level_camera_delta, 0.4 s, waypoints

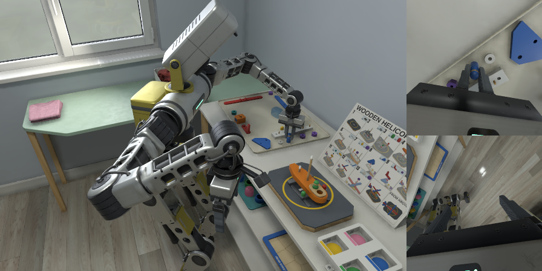R 34 577 524, 0 100 0, -34 0 -94, 110. L 383 878 1247, 0 100 1, -85 -1 53, 18. Base. Camera 917, -2 57 82, 100 4 0

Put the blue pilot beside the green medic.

L504400377499480500482 B500500500
